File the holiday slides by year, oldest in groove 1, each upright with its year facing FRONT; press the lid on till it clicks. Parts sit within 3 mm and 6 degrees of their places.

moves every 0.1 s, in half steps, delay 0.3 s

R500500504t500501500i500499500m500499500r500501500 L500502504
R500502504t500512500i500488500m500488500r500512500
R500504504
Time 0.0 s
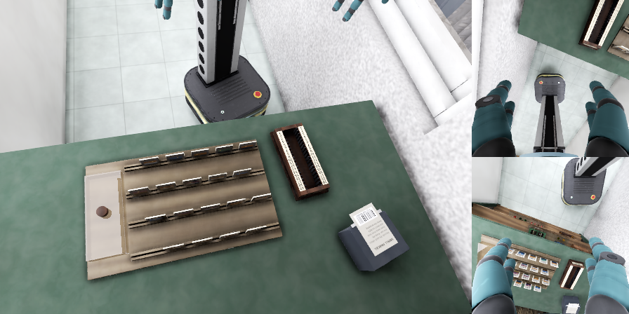C567 R485606388500600500584500555112t519434631i519566631m481566631r481434631e424566432 L587606398500600500416500445112t519566631i519434631m481434631r481566631e612565469

Rt500511499i500489499m500489499r500511499
Rt500511499i500490499m500490499r500510499
Rt500512500i500489500m500489500r500511500
Rt500513500i500488500m500488500r500512500
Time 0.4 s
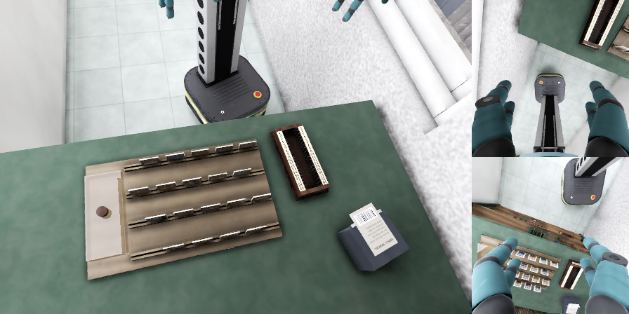C567 R485607388500600500584500555094t519445631i519556632m481556632r481444632e424566432 L587606398500600500416500445112t519566631i519434631m481434631r481566631e612565469

R500502502t500511500i500488500m500488500r500512500
Rt500505500i500490500m500490500r500510500
Rt500503500i500495500m500495500r500505500 B500499501
Rt500504500i500494500m500494500r500506500 B498494510
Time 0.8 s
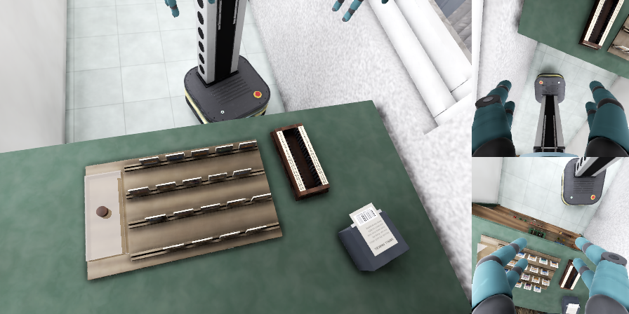C567 R485607388500600500584500555067t519460631i519543631m481543631r481457631e424566432 L586606398500600500416500445112t519566631i519434631m481434631r481566631e612565469

Rt500514498i500481497m500481497r500519497 B495486525
Rt500506499i500491499m500491499r500509499 B493477540
Rt500496500i500504500m500504500r500496500 B491470553
Rt500492501 B490464563
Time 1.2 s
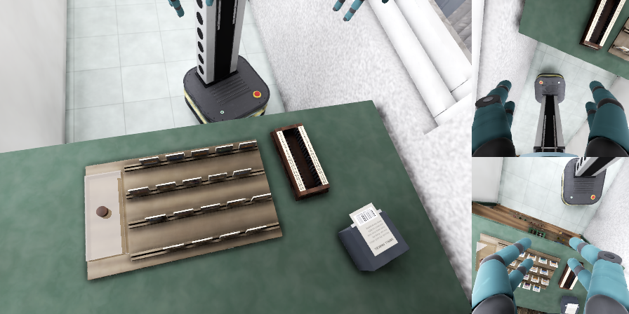C567 R486607387500600500583500556052t519466631i519534631m481534631r481466631e424566431 L588606399500600500417500444112t519566631i519434631m481434631r481566631e611565470

B489460568
R500502502 B489460569
B489463566
B491467558
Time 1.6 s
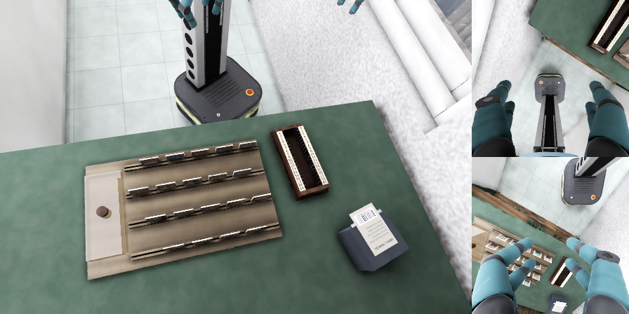C567 R492607379500600500572500569051t519466631i519533631m481533631r481467631e423566413 L590606407500600500428500431112t519566631i519434631m481434631r481566631e603565480

B492473547
B494481533
B497491516
hold
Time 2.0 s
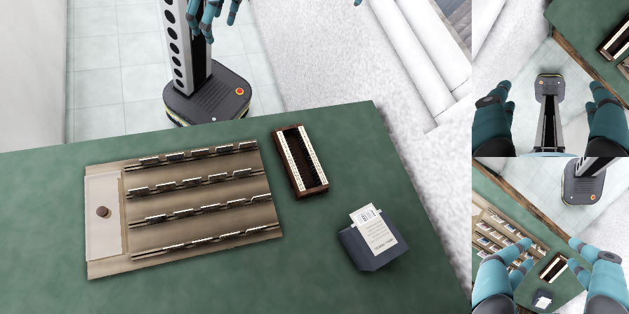C567 R500607370500600500558500582054t519465631i519535631m481535631r481465631e427566390 L591606416500600500442500418112t519566631i519434631m481434631r481566631e590565491

hold
B500500500
R501504503501496498500
R509508505501490496500
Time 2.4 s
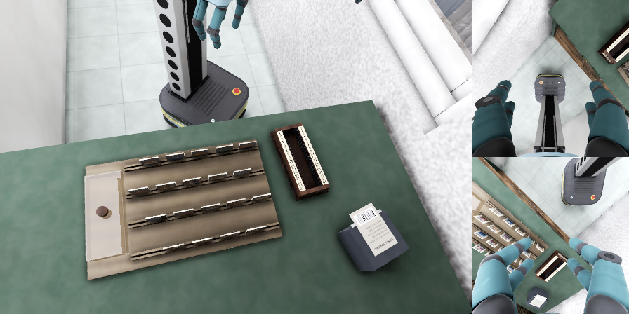C567 R502607368500600500554500584054t519465631i519535631m481535631r481465631e429566383 L591606418500600500446500416112t519566631i519434631m481434631r481566631e585565494

R523512512503480491500
R541516521505470487500
R555520530507460481500e520536460
R567522538509452474500e525548454
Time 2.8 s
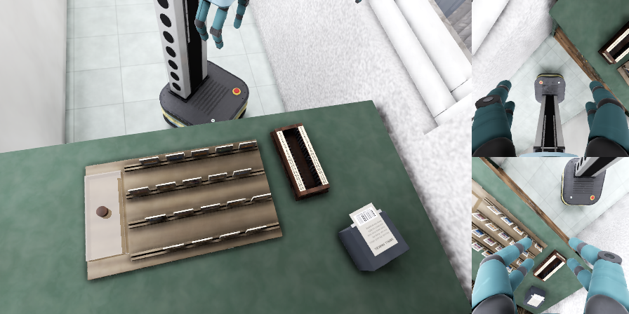C567 R503607369501600501551499586054t519465631i519535631m481535631r481465631e429567383 L591606418500600500446500416112t519566631i519434631m481434631r481566631e585565494

R575522545512444466500e527564448
R582520556515438457500e529576449
R586514564516434448500e530592449
R588504569515432438500e528608455
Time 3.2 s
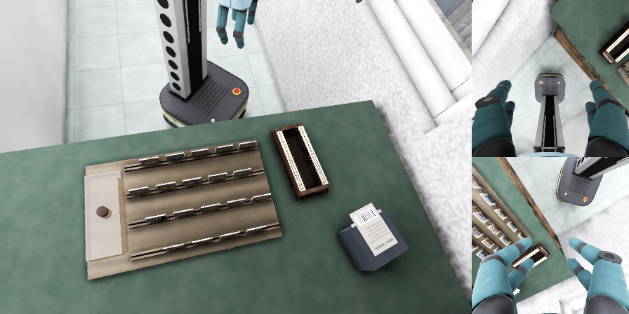C567 R514611374512599507528490596054t519465631i519535631m481535631r481465631e432572377 L591606418500600500446500416112t519566631i519434631m481434631r481566631e585565494

R584492570515436427500e527626465
R578476563515442416500e520642479
R567460551514452405500e516654497
R551446529512464398500e510662518
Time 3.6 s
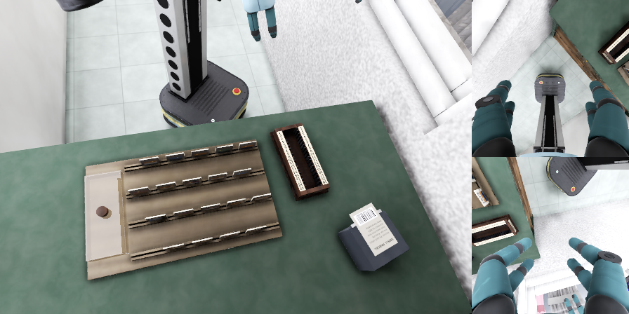C567 R529613385535590525484480596054t519465631i519535631m481535631r481465631e437586368 L591606418500600500446500416112t519566631i519434631m481434631r481566631e585565494

R534434501512484394500e499664544
R518418479540512397500e488664572
R505394461615540419500e480648593
R494382439695540452500e479620596
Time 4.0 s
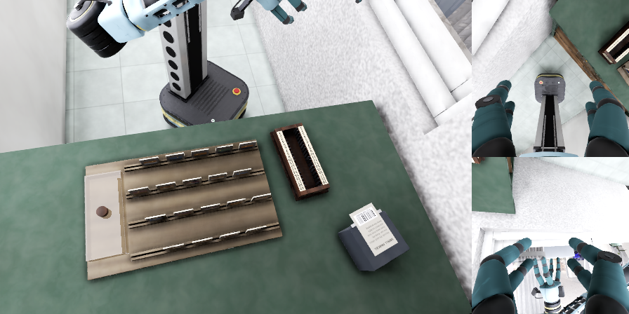C567 R542605393567558546449492585054t519465631i519535631m481535631r481465631e440611366 L591606418500600500446500416112t519566631i519434631m481434631r481566631e585565494

R482394400748520476500e481590591
R472430357770496486500e484570583
R462486317775478482500e484558581
R454550291776472469500e485550584
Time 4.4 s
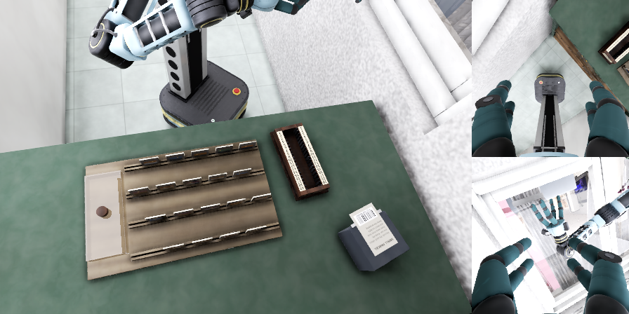C567 R543584385589488544456450575054t519465631i519535631m481535631r481465631e437636380 L591606418500600500446500416112t519566631i519434631m481434631r481566631e585565494

R444620279775478454500e484542581
R435674287753496449500e484528569
R430694312710524463500e485510537
R427674345654546490500e487490500
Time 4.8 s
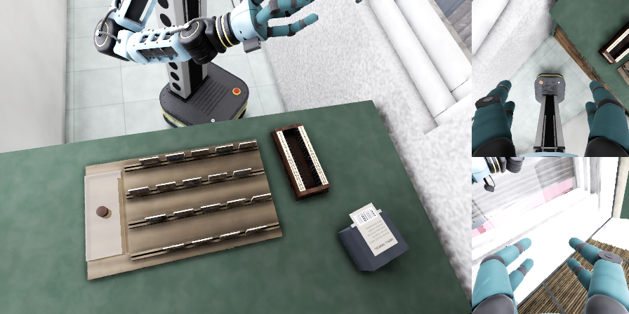C567 R537582352583445486448435444054t519465631i519535631m481535631r481465631e434646394 L591606418500600500446500416112t519566631i519434631m481434631r481566631e585565494

R425640381608552523500e490474467
R425610410580548543500e492464451
R426592440568540553500e494460445
R426578468561532555500e496458444
